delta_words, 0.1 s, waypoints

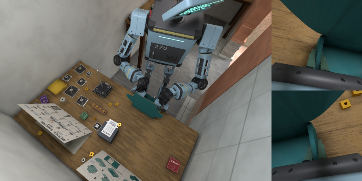R 58 1093 529, -27 87 -40, -83 0 55, 9. L 232 1080 411, -25 87 -43, -84 2 54, 9. Base. Camera 1116, 5 86 50, 100 -6 0

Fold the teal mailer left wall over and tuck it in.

R right 0 cw 1 tipleft 1 close 3 L right 1 up 1 near 2 tipaway 1 cw 1 tipleft 2 close 5 B500500500
